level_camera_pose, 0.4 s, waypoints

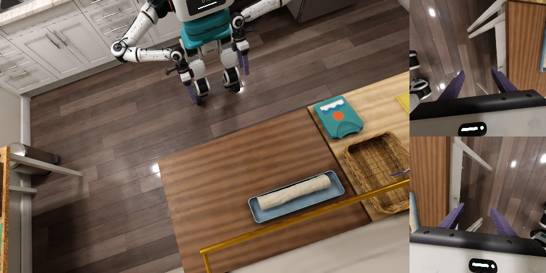R -220 1085 642, 14 88 -45, -27 47 84, 80. L 75 1035 769, 13 91 -40, 27 -42 -86, 80. Base. Camera 1976, -13 93 34, 99 14 0
R445771411514588455473547584080 L519759442513591460527458414080 B500500500

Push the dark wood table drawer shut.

done
